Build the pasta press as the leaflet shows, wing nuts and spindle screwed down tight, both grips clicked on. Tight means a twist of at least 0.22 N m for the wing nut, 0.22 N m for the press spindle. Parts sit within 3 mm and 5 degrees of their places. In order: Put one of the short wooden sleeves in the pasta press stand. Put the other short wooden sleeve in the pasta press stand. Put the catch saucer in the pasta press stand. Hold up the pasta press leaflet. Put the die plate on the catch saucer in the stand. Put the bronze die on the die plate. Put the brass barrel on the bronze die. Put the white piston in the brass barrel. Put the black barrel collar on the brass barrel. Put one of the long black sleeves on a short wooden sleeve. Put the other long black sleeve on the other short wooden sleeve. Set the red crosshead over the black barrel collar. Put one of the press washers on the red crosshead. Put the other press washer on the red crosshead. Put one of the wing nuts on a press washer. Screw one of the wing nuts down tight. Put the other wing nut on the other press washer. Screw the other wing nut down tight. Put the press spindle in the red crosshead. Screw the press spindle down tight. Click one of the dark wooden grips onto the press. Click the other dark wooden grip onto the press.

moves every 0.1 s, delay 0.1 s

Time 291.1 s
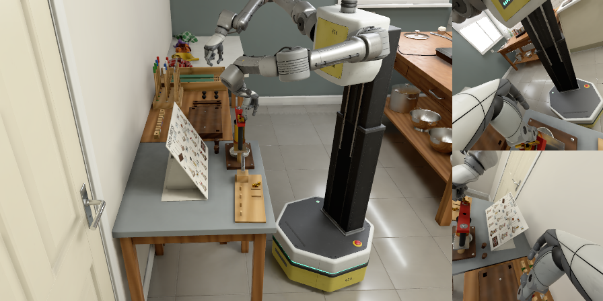C530 R491656730500600500431500428020t516526622i517576623m507547580r489543571e566580811 L531686643501600500436500423023t514475634i516419635m507453580r489457571e563602565

L477500502t499504500e491504516
L483499511t499505500
L490498514t499504500
L497499510
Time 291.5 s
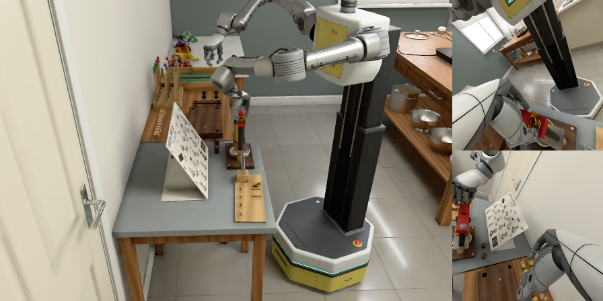C530 R490657730500600500431500428020t516526622i517576623m507547580r489543571e565580811 L523687643502600500437501423027t514479634i516419635m507453580r489457571e561604569

hold
hold
hold
L503499506t500498500
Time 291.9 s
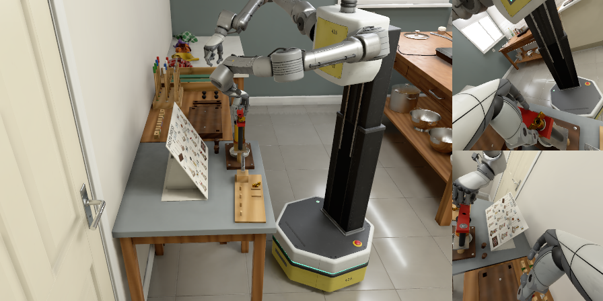C530 R491656730500600500431500428020t516526622i517576623m507547580r489543571e565580811 L522687645501600500436500423029t513481634i516419635m507453580r489457571e560605571

L504499513
L509499517t501497500
L515499514t501495500
L524499504e504495492
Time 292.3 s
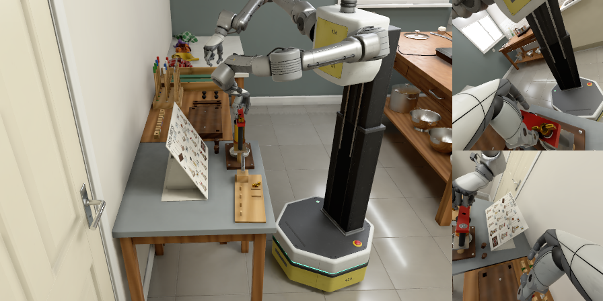C530 R490657730500600500431500428020t516526622i517576623m507547580r489543571e565580811 L524687650501600500437500423030t513483634i516419635m507453580r489457571e559605573

L528499492t501494500e508493484
L520499480t501494500e510496481
L507500472e510499482
L491500475
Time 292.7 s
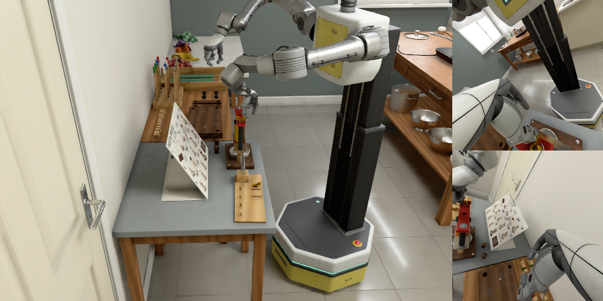C530 R491657731500600500431500428020t516526622i517576623m507547580r489543571e565580811 L532687647501600500436500423023t514475634i516419635m507453580r489457571e562602568

L480500485t500502500
L478501499t499505500
L483500509t499507500
L490499516t499506500
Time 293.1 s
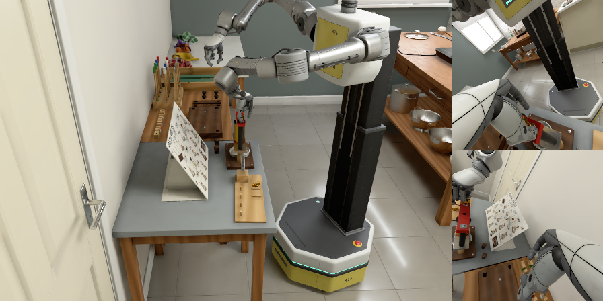C530 R491656730500600500431500428020t516526622i517576623m507547580r489543571e565580811 L526687641501600500437501423024t514477634i516419635m507453580r489457571e563604567

L496499518
L501498515
L504498512
L506498510t501492500e497498506
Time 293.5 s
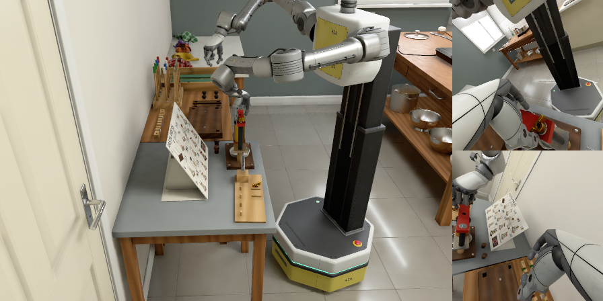C530 R490657730500600500431500428020t516526622i517576623m507547580r489543571e565580811 L524687647501600499437500422035t512488634i516419635m507453580r489457571e560605571

L506499509t502488500
L505499507t503485500
Lt503481499
Lt504478499
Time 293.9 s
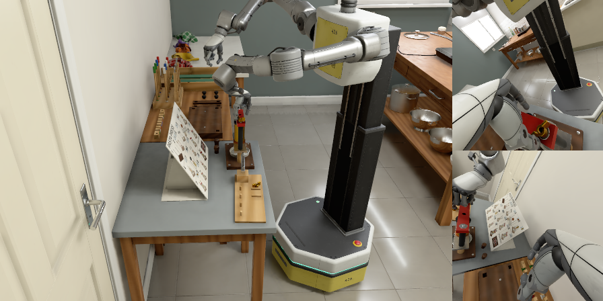C530 R490657730500600500431500428020t516526622i517576623m507547580r489543571e565580811 L525687648501600499437500422040t512492634i516419635m507453580r489457571e559604572

Lt504476498
Lt505474498
Lt505473497
Lt505472496
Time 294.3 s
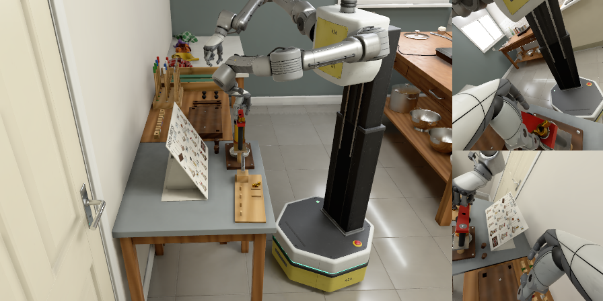C530 R490657730500600500431500428020t516526622i517576623m507547580r489543571e566580811 L524687648501600499437500422037t512489635i516419635m507453580r489457571e559604572

Lt505471496
Lt505470495
Lt506469495
Lt506468494
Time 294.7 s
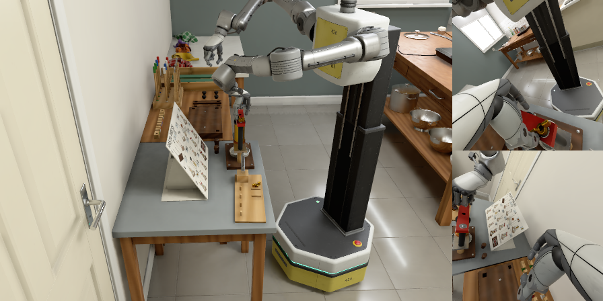C530 R490657730500600500431500428020t516526622i517576623m507547580r489543571e566579811 L524687648501600499437500422034t513486634i516419635m507453580r489457571e559604572

Lt506468494
L506498506t506468493
Lt506468493
L505497504t506468493
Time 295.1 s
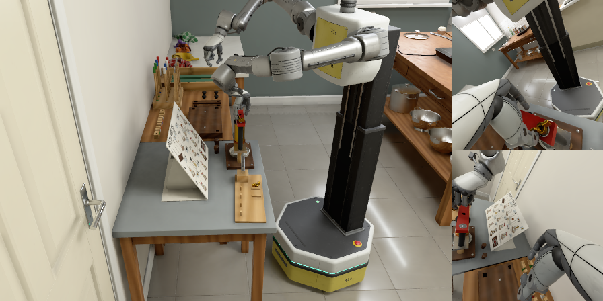C530 R490657730500600500431500428020t516526622i517576623m507547580r489543571e566579811 L524687648501600499437500422032t513484634i516419635m507453580r489457571e559604572

L501496496t506467493
L499490491
L500476493
L503466497e501482496
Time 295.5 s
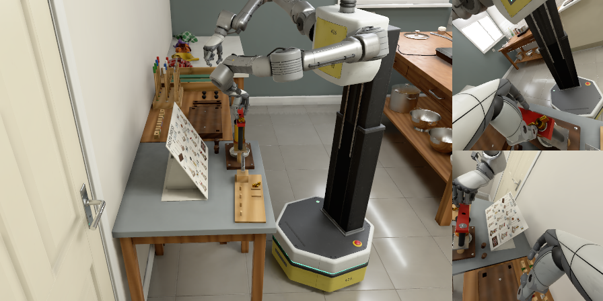C530 R490657730500600500431500428020t516526622i517576623m507547580r489543571e566579811 L522685645501600500437500423019t515471634i516419635m507453580r489457571e560604571

L504467501t503484495e499481500
L502478499t497515504e499487501
L500490499t496524506
Lt496523505
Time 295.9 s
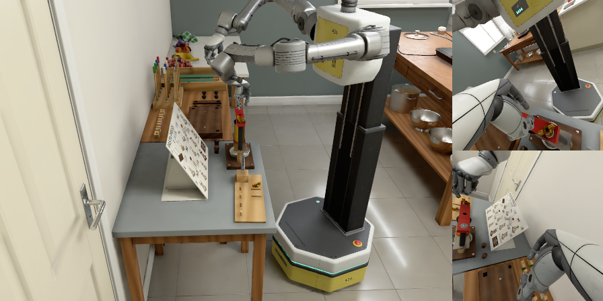C530 R491656731500600500431500428020t516526622i517576623m507547580r489543571e566580811 L523674645501600500436500423008t517460631i516419635m507453580r489457571e561597570

Lt498513502
hold
hold
Lt500501500
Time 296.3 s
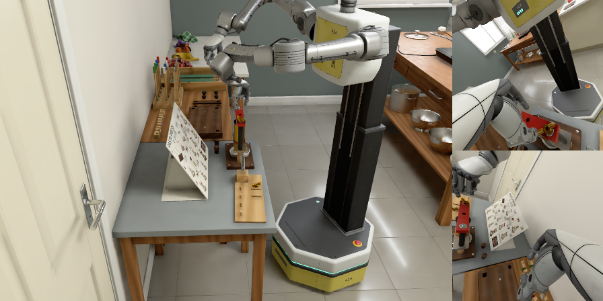C530 R490657730500600500431500428020t516526622i517576623m507547580r489543571e565580811 L522674645501600500436501423026t514478634i516419635m507453580r489457571e561596569

L502499499
L502499499
hold
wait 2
L502499500e500513498
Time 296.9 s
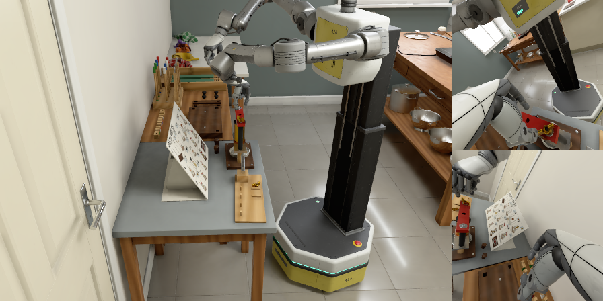C530 R490657730500600500431500428020t516526622i517576623m507547580r489543571e565580811 L523674645501600500436500423026t514479634i516419635m507453580r489457571e561596569

Le504530494
Le504541496
Le506544497
Le506546501
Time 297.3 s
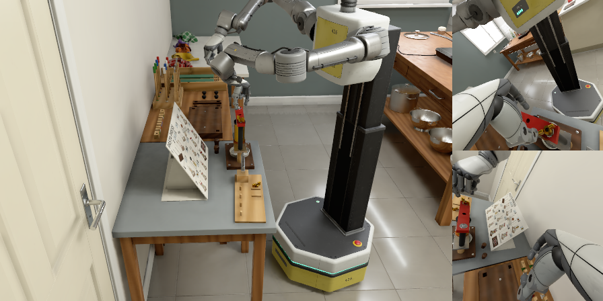C530 R491656730500600500431500428020t516526622i517576623m507547580r489543571e565580811 L523674645501600500436500423026t514479634i516419635m507453580r489457571e562606567

Le506541503
hold
hold
hold
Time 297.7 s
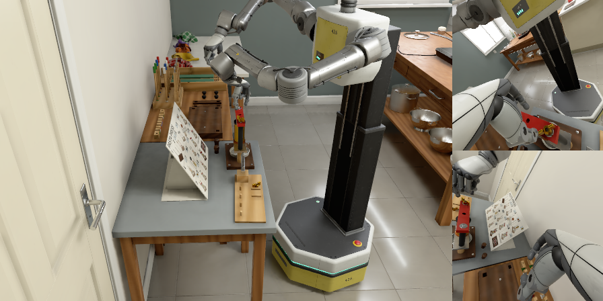C530 R490657730500600500431500428020t516526622i517576623m507547580r489543571e565580811 L523674645501600500437501423026t514479634i516419635m507453580r489457571e565621567

L506499489500496500500t501497500i500502500
L510499476500492500500t501494500i500505500
L515499464500488501500t502491500i500508500
L517500457500484501500t502490500i500510500
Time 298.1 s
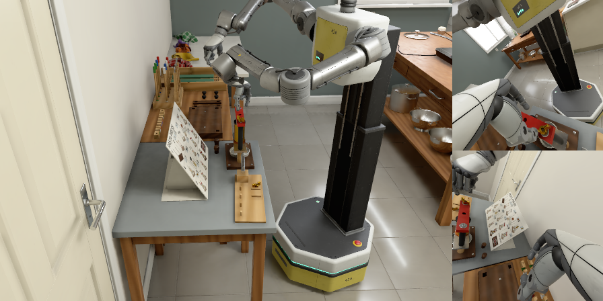C530 R490657731500600500431500428020t516526622i517576623m507547580r489543571e565580811 L524674641501600499441500419023t514476634i516421635m507453580r489457571e568621562

L518501455500482500500t500496499i500504499
L518503456501481499500t502479494i503520494m500500497r500499498
L517508459500481500500t500501500i500501500m499500500r500500501
L516513462500481500500t500501502i499499502r500500501
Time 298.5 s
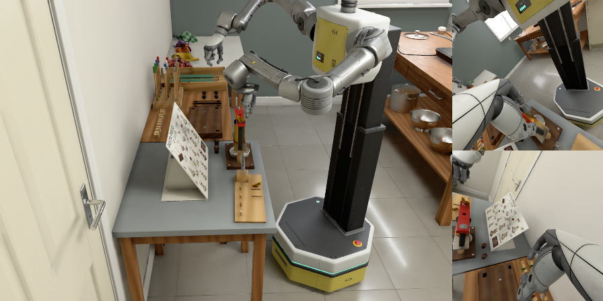C530 R491656730500600500431500428020t516526622i517576623m507547580r489543571e565580811 L531675623500600500462500407007t516465633i517432634m507453580r489457571e584621545

L514520466500481500500t498508503i498493503
L513525470500481500500t501482494i502517494m500500498r500500498
L511531475500481500500t500499500i500501500m501500500r500499500
L509535480500481500500r500500501
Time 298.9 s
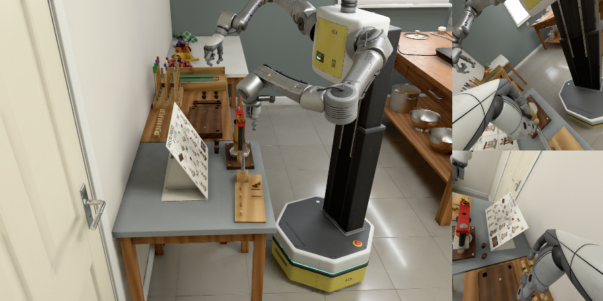C530 R491657730500600500431500428020t516526622i517576623m507547580r489543571e565580811 L536682609500600500489500401003t516463634i517435634m506453580r489457571e601624534

L507538484500481500500t498510503m500500501r500500501
L506539488500481501500e522517496
L505541489500481501500
L505543490499481501500
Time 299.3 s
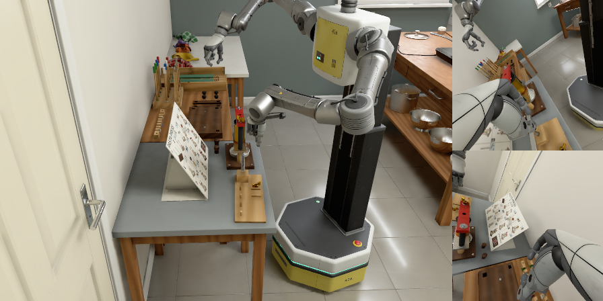C530 R491657730500600500431500428020t516526622i517576623m507547580r489543571e565580811 L539698602501600500516500401006t516466634i517433635m507453580r489457571e612631530

L505545490499481501500
L505547490500482501500
L505548490500484501500
L505547490499486501500
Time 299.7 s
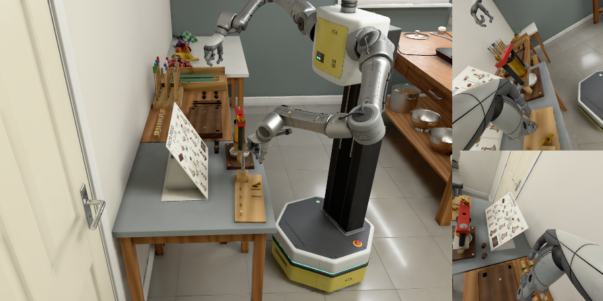C530 R491656730500600500431500428020t516526622i517576623m507547580r489543571e565580811 L541716598501600500542500409007t516466634i517433635m507453580r489457571e621641531

L503537493499492501500
L502526497
L501513500
hold
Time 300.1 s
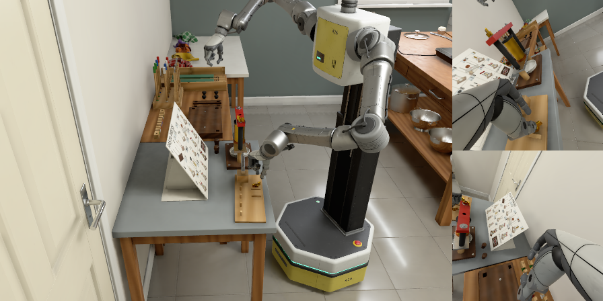C530 R491656730500600500431500428020t516526622i517576623m507547580r489543571e565580811 L542732595501600500553499415007t516466634i517433635m507453580r489457571e625650535

hold
L501499500
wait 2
L500499500
L499500500
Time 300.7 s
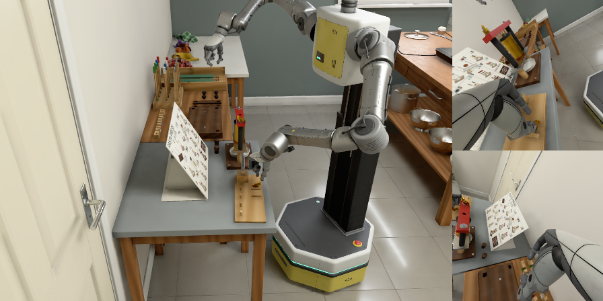C530 R491656730500600500431500428020t516526622i517576623m507547580r489543571e565580811 L542733595500600499553499415007t516466634i517433635m507453580r489457571e626651535

hold
hold
hold
L502508499501499500500
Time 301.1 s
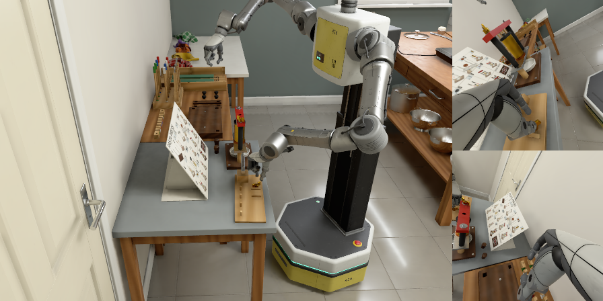C530 R491657730500600500431500428020t516526622i517576623m507547580r489543571e565580811 L541734595500600499553499415007t516466634i517433635m507453580r489457571e625651535

L502516499
L502518500
L502514500
L502508500
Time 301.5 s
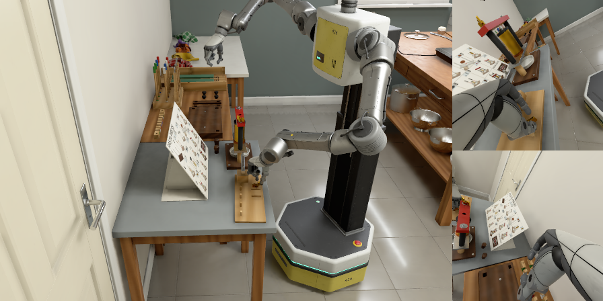C530 R491657730500600500431500428020t516526622i517576623m507547580r489543571e565580811 L542740595500600500554500416007t516466634i517433635m507453580r489457571e625654537

L501503500500500501500
hold
hold
Lt501497500i500501500
Lt501494500i500504500
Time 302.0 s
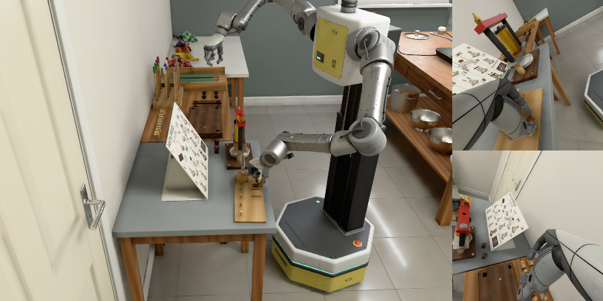C530 R491656730500600500431500428020t516526622i517576623m507547580r489543571e565580811 L542741595500600500554500416007t516466634i517433635m507453580r489457571e625655538

hold
Lt501495500i500504500
Lt501495500i501504500
Lt501495500i501504500
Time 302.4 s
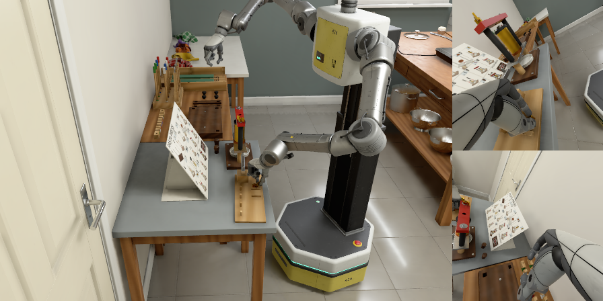C530 R491657730500600500431500428020t516526622i517576623m507547580r489543571e565580811 L542741595500600500554500416000t517460635i517438635m507453580r489457571e625655538

Lt501495500i501504500
Lt500497499i500503499
Lt501491496i501509496m500500498r500500498
Lt501485494i502515494m500500496r500500497
